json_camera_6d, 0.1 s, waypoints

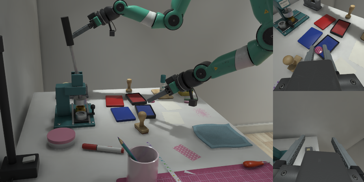R -281 -252 1214, -87 48 14, -4 -36 93, 80. L 63 30 1059, -69 39 61, 54 -28 79, 24. Base. Camera 491, 5 -93 -35
{"right": {"position": [-0.281, -0.252, 1.214], "rotation": [-0.499, -0.801, -0.330, -0.044, -0.357, 0.933], "gripper": 0.080}, "left": {"position": [0.063, 0.030, 1.059], "rotation": [-0.482, -0.876, 0.023, 0.544, -0.279, 0.791], "gripper": 0.024}, "base": [0.000, 0.000, 0.000]}

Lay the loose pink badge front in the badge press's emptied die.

{"right": {"position": [-0.281, -0.252, 1.214], "rotation": [-0.499, -0.801, -0.330, -0.044, -0.357, 0.933], "gripper": 0.080}, "left": {"position": [-0.047, 0.033, 1.033], "rotation": [-0.557, -0.820, -0.129, 0.274, -0.328, 0.904], "gripper": 0.020}, "base": [0.000, 0.000, 0.000]}
